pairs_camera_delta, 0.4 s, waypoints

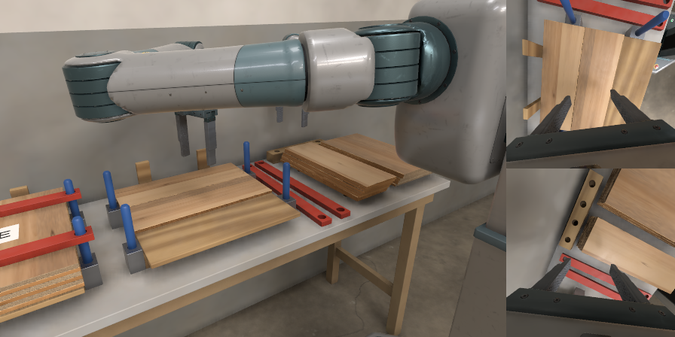R 139 -171 1251, 3 92 39, 75 24 -61, 95. L -150 -35 949, 2 92 39, 75 24 -61, 96. Base. Camera 524, -2 -92 -39

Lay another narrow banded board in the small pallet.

R: position x=+26 y=-33 z=+79 rotation rx=-0.2 ry=-19.2 rz=-8.4 | L: position x=+163 y=-4 z=+2 rotation rx=-0.5 ry=-19.1 rz=-8.5 | base forward=+0 left=+0 turn_left=+0.0
